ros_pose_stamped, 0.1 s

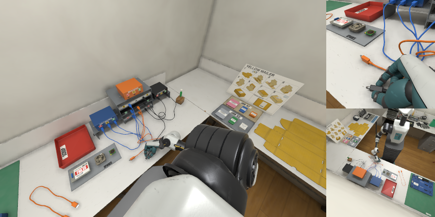R 273 -184 18, -8 63 -78, 99 12 0, 1, tips 16 35 124, 16 58 125, 7 44 66, -9 41 58, -21 40 53. Base. Head -50 48. Camera 40 -65 748, 43 -51 -75, -77 -64 0
pose: {position: {x: 0.2735, y: -0.1840, z: 0.0178}, orientation: {x: -0.624, y: -0.706, z: -0.222, w: 0.251}}
gripper: {position: 0.0011}
thumb: {thumb_x: 0.0159, thumb_y: 0.0348, thumb_z: 0.1242}
index: {index_x: 0.0158, index_y: 0.0582, index_z: 0.1253}
middle: {middle_x: 0.0068, middle_y: 0.0437, middle_z: 0.0660}
ring: {ring_x: -0.0095, ring_y: 0.0407, ring_z: 0.0584}
little: {little_x: -0.0214, little_y: 0.0404, little_z: 0.0535}
base: {forward: 0.0000, left: 0.0000, turn_left: 0.000}
head: {pan: -0.871, tilt: 0.838}

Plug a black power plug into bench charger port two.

pose: {position: {x: 0.2738, y: -0.1845, z: 0.0198}, orientation: {x: -0.628, y: -0.703, z: -0.222, w: 0.251}}
gripper: {position: 0.0000}
thumb: {thumb_x: 0.0156, thumb_y: 0.0420, thumb_z: 0.1217}
index: {index_x: 0.0169, index_y: 0.0512, index_z: 0.1232}
middle: {middle_x: 0.0068, middle_y: 0.0442, middle_z: 0.0644}
ring: {ring_x: -0.0100, ring_y: 0.0416, ring_z: 0.0573}
little: {little_x: -0.0212, little_y: 0.0407, little_z: 0.0525}
base: {forward: -0.0001, left: 0.0002, turn_left: 0.000}
head: {pan: -0.868, tilt: 0.839}
